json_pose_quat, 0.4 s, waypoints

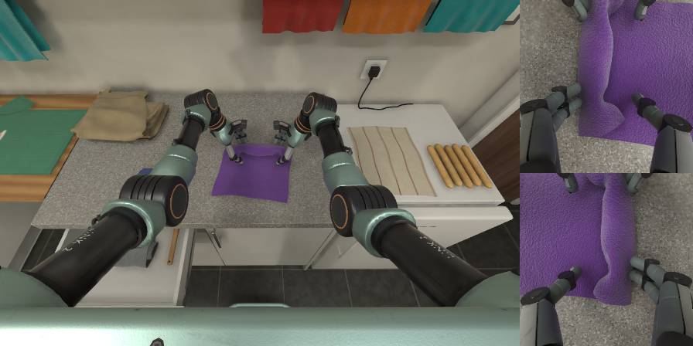R 647 -68 184, 8 40 -91, 100 -4 7, 68, tips 0 -43 145, 12 42 147, -12 42 147. L 652 66 185, 5 -41 -91, -100 4 -7, 72, tips 0 45 146, 12 -44 146, -12 -44 147. Base. Head 0 56. Camera 127 0 829, 55 0 -83, 0 -100 0
{"right": {"position": [0.647, -0.068, 0.184], "rotation": [0.121, -0.698, -0.684, -0.173], "gripper": 0.068, "thumb": [0.000, -0.043, 0.145], "index": [0.012, 0.042, 0.147], "middle": [-0.012, 0.042, 0.147]}, "left": {"position": [0.652, 0.066, 0.185], "rotation": [0.127, 0.674, -0.708, 0.168], "gripper": 0.072, "thumb": [0.000, 0.045, 0.146], "index": [0.012, -0.044, 0.146], "middle": [-0.012, -0.044, 0.147]}, "base": [0.000, 0.000, 0.000], "head": [0.000, 0.980]}

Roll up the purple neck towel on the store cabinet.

{"right": {"position": [0.647, -0.091, 0.178], "rotation": [0.118, -0.698, -0.684, -0.175], "gripper": 0.069, "thumb": [0.000, -0.044, 0.145]}, "left": {"position": [0.654, 0.091, 0.178], "rotation": [0.124, 0.673, -0.709, 0.170], "gripper": 0.077, "thumb": [0.000, 0.047, 0.146], "index": [0.012, -0.047, 0.146], "middle": [-0.012, -0.046, 0.147]}}
